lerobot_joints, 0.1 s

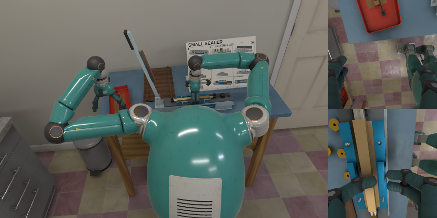R joints 129 45 -68 118 107 -92 -86, 364 8 78, 3 3 -100, -99 -16 -3, 15, tips 0 -18 130, 12 15 131, -12 14 132. L joints 127 146 -55 136 -45 116 -60, 183 404 173, 0 0 -100, 0 -100 0, 126, tips 0 75 145, 12 -74 147, -12 -74 147. Torso joints 352. Base. Camera -548 11 826, 74 13 -66, 11 -99 -8
{"right_j1.pos": 129.4, "right_j2.pos": 44.6, "right_j3.pos": -68.4, "right_j4.pos": 117.8, "right_j5.pos": 106.7, "right_j6.pos": -92.4, "right_j7.pos": -85.8, "right_grip.pos": 12, "right_thumb_x.pos": 0.0, "right_thumb_y.pos": -18.0, "right_thumb_z.pos": 129.8, "right_index_x.pos": 11.5, "right_index_y.pos": 14.6, "right_index_z.pos": 130.8, "right_middle_x.pos": -11.5, "right_middle_y.pos": 14.4, "right_middle_z.pos": 131.6, "left_j1.pos": 127.5, "left_j2.pos": 146.3, "left_j3.pos": -54.6, "left_j4.pos": 136.4, "left_j5.pos": -44.7, "left_j6.pos": 115.8, "left_j7.pos": -59.8, "left_grip.pos": 100, "left_thumb_x.pos": 0.0, "left_thumb_y.pos": 75.1, "left_thumb_z.pos": 145.5, "left_index_x.pos": 11.5, "left_index_y.pos": -74.0, "left_index_z.pos": 146.6, "left_middle_x.pos": -11.5, "left_middle_y.pos": -74.0, "left_middle_z.pos": 146.6, "t1.pos": 352.4, "forward.pos": 0.0, "left.pos": 0.0, "turn_left.pos": 0.0}

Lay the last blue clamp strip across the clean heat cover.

{"right_j1.pos": 131.4, "right_j2.pos": 44.9, "right_j3.pos": -66.4, "right_j4.pos": 115.9, "right_j5.pos": 109.6, "right_j6.pos": -94.6, "right_j7.pos": -86.6, "right_grip.pos": 12, "right_thumb_x.pos": 0.0, "right_thumb_y.pos": -16.7, "right_thumb_z.pos": 129.6, "right_index_x.pos": 11.5, "right_index_y.pos": 14.6, "right_index_z.pos": 130.8, "right_middle_x.pos": -11.5, "right_middle_y.pos": 15.4, "right_middle_z.pos": 131.6, "left_j1.pos": 127.5, "left_j2.pos": 146.3, "left_j3.pos": -54.6, "left_j4.pos": 136.4, "left_j5.pos": -44.7, "left_j6.pos": 115.8, "left_j7.pos": -59.8, "left_grip.pos": 100, "left_thumb_x.pos": 0.0, "left_thumb_y.pos": 75.1, "left_thumb_z.pos": 145.5, "left_index_x.pos": 11.5, "left_index_y.pos": -74.0, "left_index_z.pos": 146.6, "left_middle_x.pos": -11.5, "left_middle_y.pos": -74.0, "left_middle_z.pos": 146.6, "t1.pos": 352.4, "forward.pos": -0.1, "left.pos": 0.1, "turn_left.pos": 0.0}
